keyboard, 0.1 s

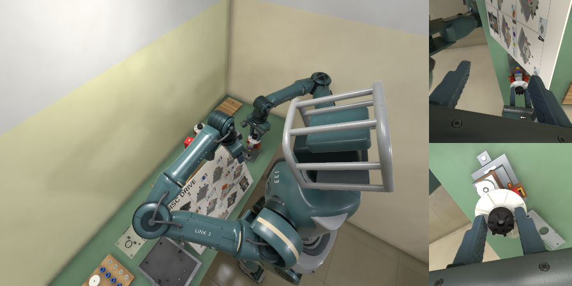R 193 804 646, 1 100 0, -64 0 76, 36. L 62 626 424, 24 96 16, -57 0 83, 72. Base. Camera 958, -1 80 60, 100 1 0

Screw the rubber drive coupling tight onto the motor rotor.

R> a1 w1 q11 l1
